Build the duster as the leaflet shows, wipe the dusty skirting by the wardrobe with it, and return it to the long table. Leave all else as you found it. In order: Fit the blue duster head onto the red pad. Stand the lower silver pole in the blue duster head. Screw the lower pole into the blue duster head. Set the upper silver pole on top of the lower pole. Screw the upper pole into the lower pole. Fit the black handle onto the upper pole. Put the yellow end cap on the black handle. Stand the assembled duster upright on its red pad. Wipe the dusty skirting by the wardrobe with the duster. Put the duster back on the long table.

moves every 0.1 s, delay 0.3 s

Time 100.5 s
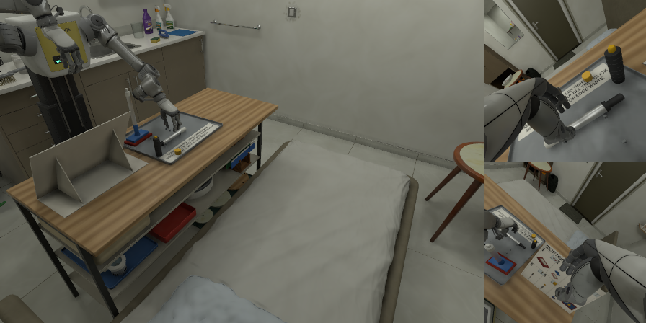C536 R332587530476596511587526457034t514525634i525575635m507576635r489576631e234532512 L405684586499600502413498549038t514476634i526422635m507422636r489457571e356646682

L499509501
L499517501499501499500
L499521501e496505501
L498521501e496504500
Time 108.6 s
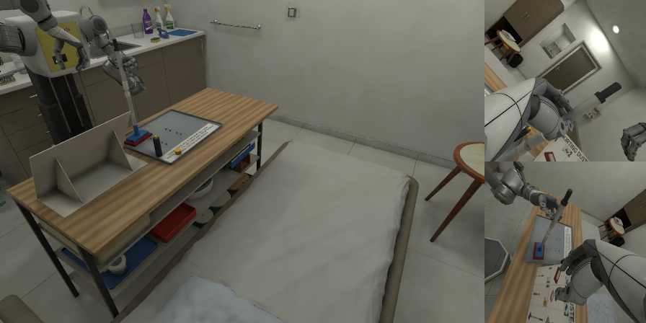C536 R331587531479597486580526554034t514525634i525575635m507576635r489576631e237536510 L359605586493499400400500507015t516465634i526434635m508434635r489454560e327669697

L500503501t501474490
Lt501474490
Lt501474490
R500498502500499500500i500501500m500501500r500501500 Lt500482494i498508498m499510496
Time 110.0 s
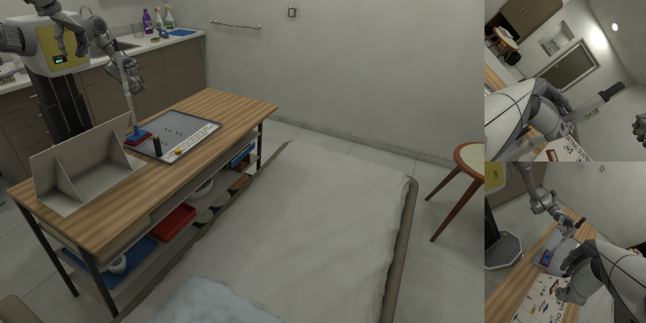C536 R335573538489597477545526585035t514525634i525577635m507577635r489577631e250533514 L359607588491499400400500509023t515469634i526430635m508430636r489454560e325670704

R513489531499472500500 L503552508510502499500t501492501i499507501m499509500e494496531
R513491531499472500500 L502554501513503498500t502489501i499510500m500512500e500494523
R513493531500472500500 L502554498514503498500t501494500m500505500r500500501e506493517
R513494531500472500500 L502553498514503498500i500503499
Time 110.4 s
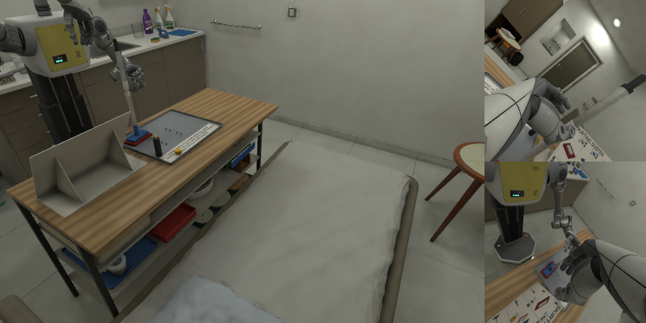C536 R341566550499597474507526596035t514525634i525577635m507577635r489577631e264531520 L360625597489507401401500511030t515473634i526426636m507426636r489457570e319670721

R513496531500472500500 L502553498514503498500t501491497i500505498m500504498r500500499
R513497531500472500500e535501525 L502553497515503498500t500498500i500502500m500502500r500501500
R513499531500472500500e534501527 L503553497515503498500t500494498i500502499m500504498r500500499
R513502531499473500500e532503527 L503552497515503498500t501487495i499506498m499506497r500500497
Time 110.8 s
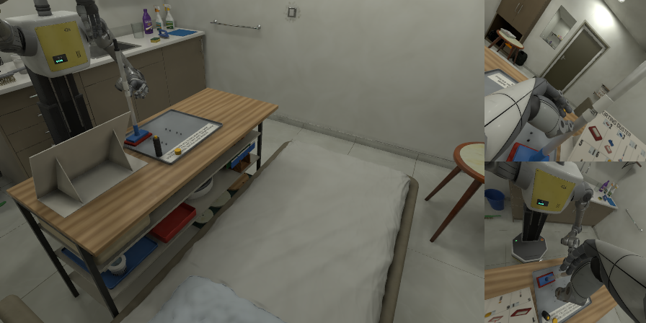C536 R348563563509596476467526591035t514525634i525577635m507577635r489577631e278531528 L361649596486526405401501515014t516464635i525435635m507434636r489456571e320668726

R513507531499477500500e530506525 L502552497514503498500t500502501i500499501m500499501r500499500
R513512528500483500500e525508521 L501550498513503498500m500497502r500500501
R509519521500490500500 L500542498511503498500r500500502
R504523512500496500500 L500532499508502499500e506499495
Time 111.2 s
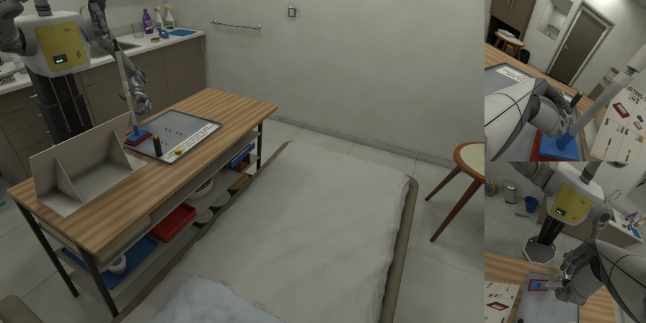C536 R354564577518596481434526570035t514525634i525577635m507577635r489577631e291532538 L363672595483546413402500519000t518453631i525440633m506440633r489457569e323666727

R500525505 L499520499e503500496
R498525500 L498512499
R498523499 L498510500
R500521499 L498510500
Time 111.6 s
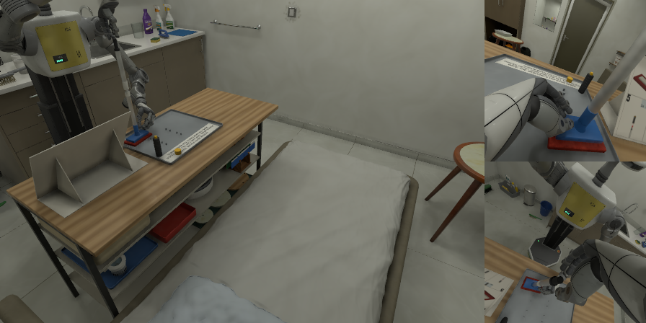C536 R359572585520597483425526561035t514525634i525577635m507577635r489577631e296536541 L363689594481557420403500523009t516462635i525436636m507437635r489456571e325666725

R500515499 Lm499499502
R500509499
R500503499 Lm499499503
Lm499498504
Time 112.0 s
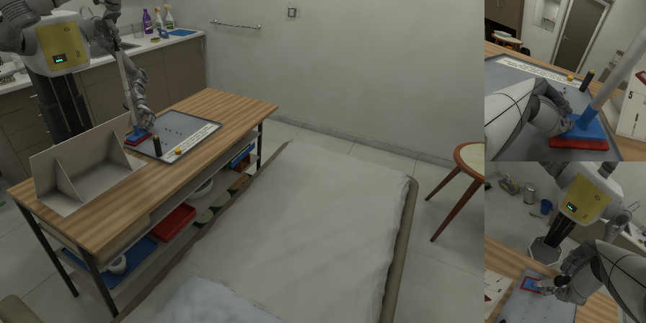C536 R358582585520597483425526561035t514525634i525577635m507577635r489577631e297542538 L363689594482557420403501523010t516462635i525436636m508437634r489456571e325666725

Lm498498504
hold
Lm498497503
hold
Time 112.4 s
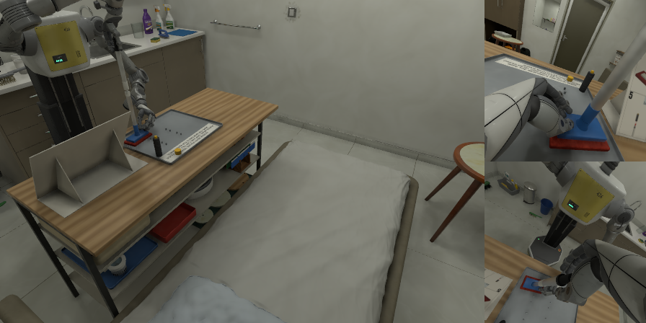C536 R358583585520597483425526561035t514525634i525577635m507577635r489577631e297542538 L363689595482557420403501523009t516462635i525436636m507438635r489456571e325666725

R499500498 Lm498496504
R499500496
Lm498495504
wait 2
Rt500502500i500499500m500498500r500498500 Lm498494504
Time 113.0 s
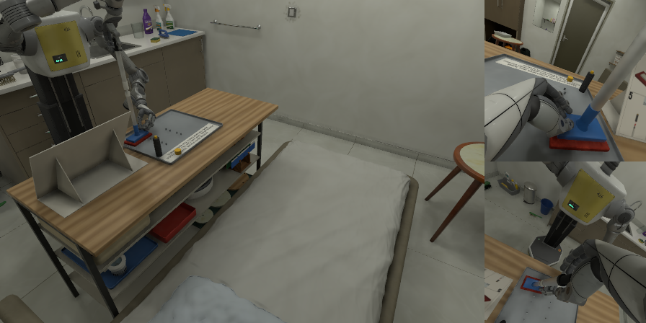C536 R358583584520597483425526561035t514525634i525577635m507577635r489577631e297542538 L363689595482557420403501523009t516462635i525436636m507438635r489456571e325666725

Rt501506500i500495500m500494500r500494500
Rt501509500i500492500m500491500r500491500
Rt501505500i500490500m500495500r500495500 Lm498493504
Rt500501500i500495500m500495500r500495500
Rt500501500i499500500m500499500r500496500
Rt502520494i498492497m499494498r500495500 Lm498492504
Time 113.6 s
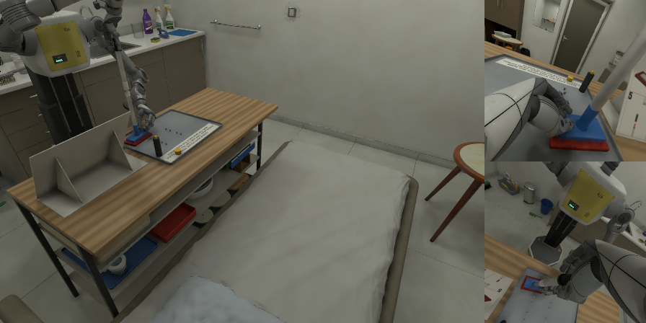C536 R358583584520597483425526561023t515531634i525571635m507570635r489570631e297542538 L363689594482557420403501523009t516462635i525436636m507438635r489456571e325666725

Rt504537485i498482493m499491496
R500500499500502500500t505542479i498477490m499488494
R500500500500513500500t504537482i497478491e495495498 Lm498492504
R500499501500527499500t504535483m500487494r500498500 Lm498491504
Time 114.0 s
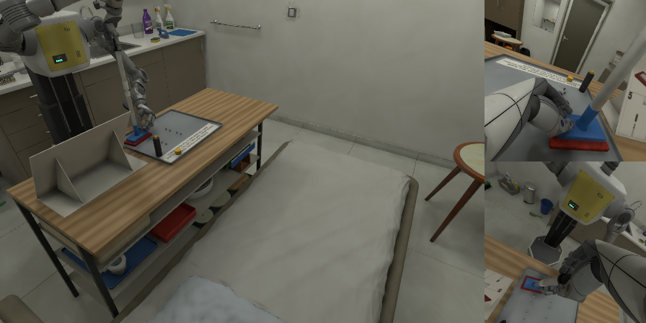C536 R358583584520597483425526561018t516534634i524568635m506568635r489565631e297542538 L363689594482557420403501523010t516462635i525436636m507437635r489456571e325666725

R500499501500543499500t503533485i496480492m500487495
R501499500500555499500t503530487i497481493m501488496r500499500e478486485
R502499500501560500500t502527489i497483494m501489496 Lm498491505
R502500501501561499500t502525490i497485495m500490496e472478488
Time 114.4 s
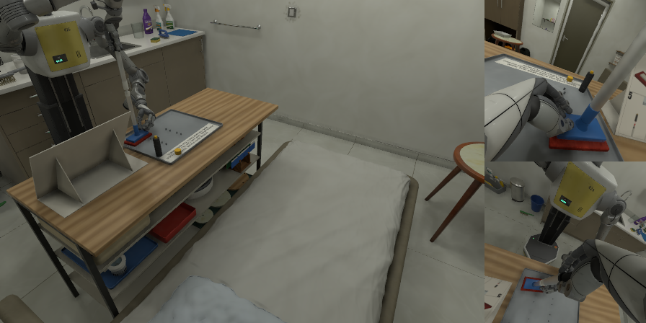C536 R358584584515596478444526579016t516536633i525568635m505568635r489563631e293540535 L363689594481557420403501523010t516462635i525436636m506437634r489456571e325666725

R502500500500561499500t501521493i497486496m500492497
R502500499500561499500t501519493i498488496e473471498 Lm498490506
R502500498501561499500t501518494
R502500498501561499500t500517494e478466510 Lm499490506
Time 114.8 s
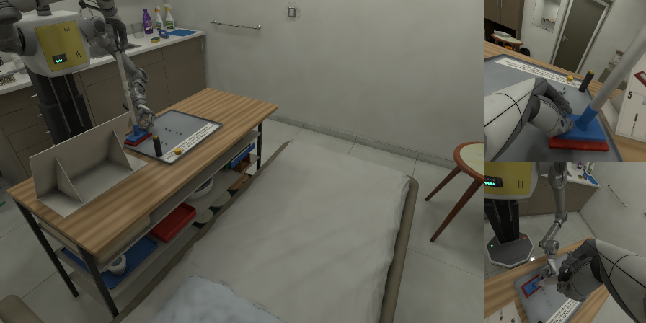C536 R358584584493596474524527593016t516535634i526568635m506568635r489562631e282531530 L363689594481557420403501523010t516462635i525436636m506437634r489456571e325666725

R502500498500561499500t501519494
R501500497500562499500t501521493i498487496
R500500497500561499500t501523492i497486495m500492497e494467529
R500500497500561500500t501523492
